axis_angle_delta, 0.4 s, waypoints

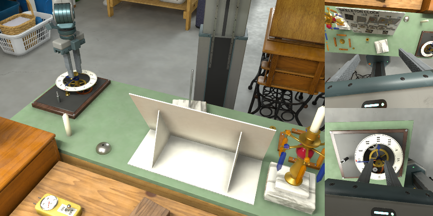R 315 -620 95, 0 1 -100, -93 38 1, 35. L 513 -99 534, 0 0 -100, 0 -100 0, 128. Base. Camera 1381 -69 788, -78 -12 -61, -17 99 1

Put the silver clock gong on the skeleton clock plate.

right position: 0.3 0.4 1.3; rotation: -0.49 -0.16 0.86 1.2
left position: 0.0 0.0 0.0
base: 0.0 0.0 0.0
